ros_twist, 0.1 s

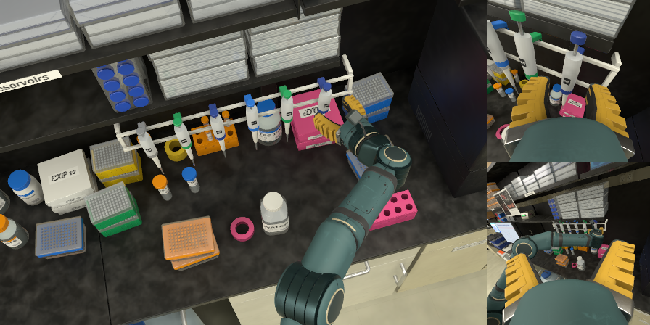R 241 -235 692, 85 52 -7, 52 -85 -8, 87. L 714 -127 465, 93 29 -22, 30 -95 3, 54. Camera 100 133 1526, 46 -3 -89, -24 -97 -9

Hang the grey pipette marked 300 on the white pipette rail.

right_twist: {linear: {x: 0.000, y: 0.000, z: 0.000}, angular: {x: 0.00, y: 0.00, z: 0.00}}
right_gripper: {position: 0.087}
left_twist: {linear: {x: -0.202, y: -0.073, z: 0.018}, angular: {x: 0.00, y: 0.00, z: 0.00}}
left_gripper: {position: 0.052}
